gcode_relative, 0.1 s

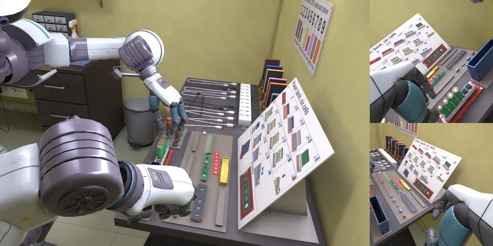R 755 -355 169, -17 25 -95, 85 52 -1, 11, tips 24 36 133, 26 80 135, 9 54 92. L 672 53 108, 5 -1 -100, -95 31 -5, 24, tips 21 -36 153, 30 -80 154, 5 -80 155. Base. Camera 855 -712 578, -14 86 -50, 98 18 4

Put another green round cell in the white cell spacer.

T2 G91 G1 X2.8 Y22.4 Z-1.1 A0.1 B0.3 C1.0 S23.8
